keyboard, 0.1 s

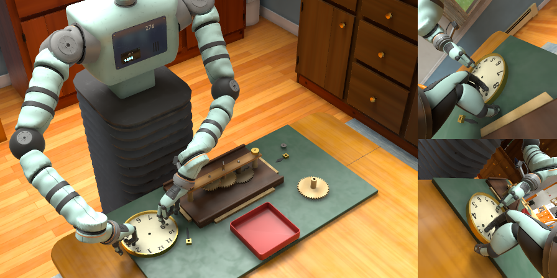R -273 1232 1022, 0 100 0, 71 0 71, 20, tips 13 17 104, 13 62 105, 5 37 61. L -155 1233 1141, 0 100 0, 71 0 71, 22, tips 12 -17 105, 12 -69 104, 5 -36 61. Base. Camera 1264, -2 63 77, 100 3 0

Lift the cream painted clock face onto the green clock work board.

R> r2 L> r2 w1 x2
